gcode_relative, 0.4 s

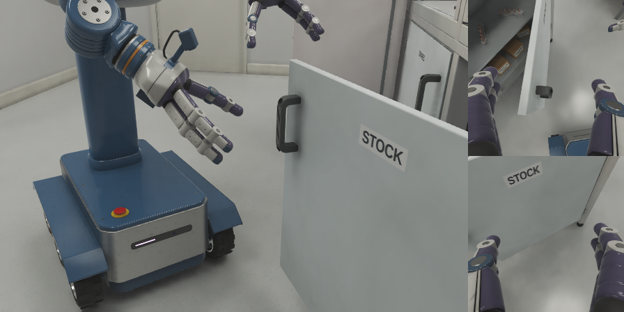R 734 -49 663, 49 63 -61, 76 -65 -6, 126, tips 0 -75 146, 12 74 147, -12 74 147. L 532 209 749, 68 -8 -73, -20 -98 -8, 126, tips 0 75 145, 12 -74 147, -12 -74 147. Camera 1240 -346 874, -78 48 -40, 52 85 -1

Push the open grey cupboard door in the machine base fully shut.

T1 G91 G1 X0.0 Y-0.8 Z-0.4
T2 G91 G1 X26.5 Y-66.9 Z-33.2 A1.0 B-4.3 C-11.5 S126.1
